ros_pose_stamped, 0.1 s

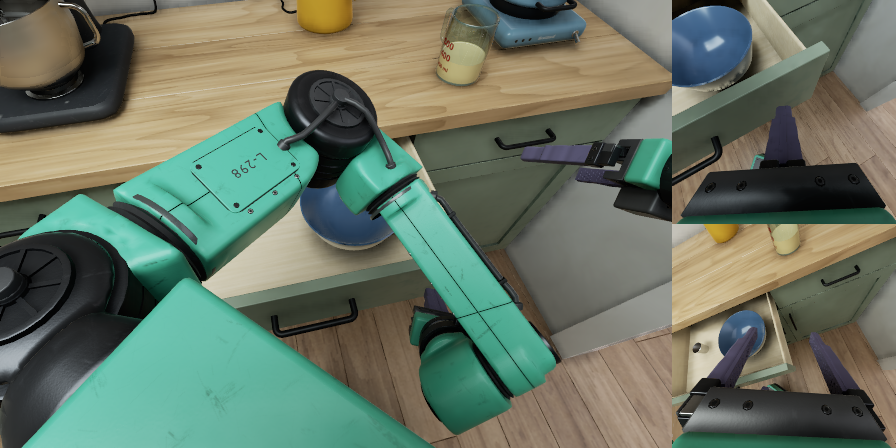R 506 -51 1052, 52 51 -69, 41 -85 -32, 78. L 360 6 838, 65 23 -72, 33 -94 0, 0. Camera 112 36 1364, 45 29 -84, 54 -84 0
right_pose: {position: {x: 0.5062, y: -0.0507, z: 1.0524}, orientation: {x: -0.906, y: -0.145, z: -0.323, w: 0.230}}
right_gripper: {position: 0.0776}
left_pose: {position: {x: 0.3599, y: 0.0059, z: 0.8384}, orientation: {x: -0.915, y: -0.157, z: -0.367, w: 0.063}}
left_gripper: {position: 0.0000}

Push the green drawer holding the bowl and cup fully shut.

right_pose: {position: {x: 0.5069, y: -0.0534, z: 1.0556}, orientation: {x: -0.906, y: -0.145, z: -0.323, w: 0.230}}
left_pose: {position: {x: 0.3598, y: 0.0064, z: 0.8315}, orientation: {x: -0.916, y: -0.156, z: -0.363, w: 0.060}}
